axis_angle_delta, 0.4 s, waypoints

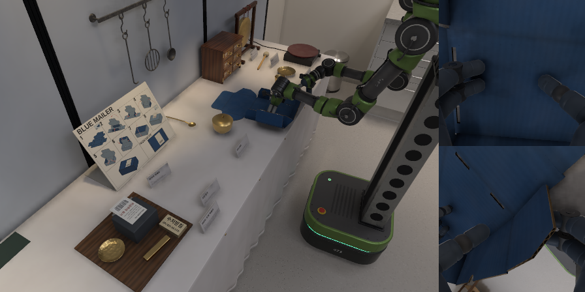R 461 -146 36, 32 36 -88, -58 -66 -48, 47, tips 0 -32 130, 12 32 131, -12 32 131. L 559 23 13, 19 3 -98, 2 -100 -2, 59, tips 0 38 137, 12 -37 139, -12 -38 138. Base. Camera 264 1371 1006, 30 -68 -67, -91 -41 1

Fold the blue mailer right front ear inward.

right position: 4.7 2.0 1.0; rotation: 0.16 -0.07 0.98 26.5; thumb: 0.0 0.0 0.0; index: 0.0 0.0 0.0; middle: 0.0 0.0 0.0
left position: -0.1 0.0 -1.2; rotation: 0.87 0.48 -0.07 0.2; gripper: 6.3; thumb: 0.0 0.5 0.2; index: 0.0 0.0 0.0; middle: 0.0 0.2 0.2
base: 0.0 0.0 0.0
